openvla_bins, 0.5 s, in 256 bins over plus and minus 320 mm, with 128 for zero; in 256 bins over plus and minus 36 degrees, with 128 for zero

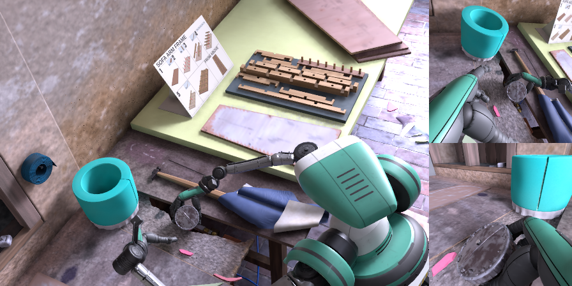R -114 288 1738, -16 98 11, -99 -16 2, 76, tips 21 -9 123, 28 84 129, 3 81 126, -21 81 124, -41 69 113. L -158 281 1423, 72 3 69, 68 19 -71, 96, tips 14 3 124, 26 -140 100, 4 -152 103, -13 -91 121, -28 -93 108. Base. Camera 1445, -12 -69 -71

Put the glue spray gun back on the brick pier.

128 129 129 128 128 128 162 128 128 128 128 128 128 128 128 128 128 128 128 128 128 128 128 128 128 128 128 128 255 128 128 128 128 128 128 128 128 128 128 128 128 128 128 128 128 128 128
